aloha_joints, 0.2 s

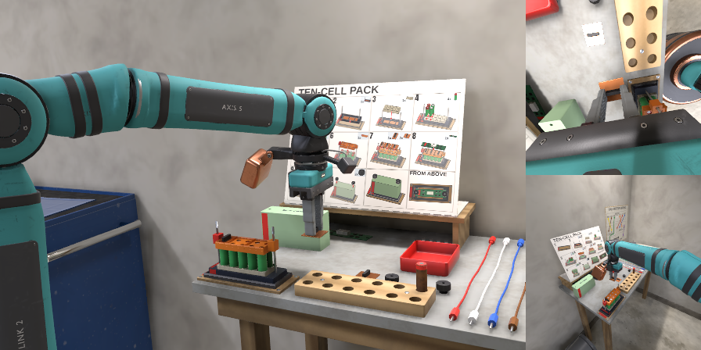R joints -13 -3 103 1 80 -116, 609 131 102, 0 2 -100, -78 -62 -1, 25. Base. Camera 140 -806 412, 36 91 -19, 92 -38 -7
[-0.229, -0.058, 1.799, 0.016, 1.391, -2.018, 0.23, 0.000, 0.000, 0.000]

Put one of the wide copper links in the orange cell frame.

[-0.272, -0.137, 1.789, 0.056, 1.465, -1.969, 0.17, 0.000, 0.000, 0.000]
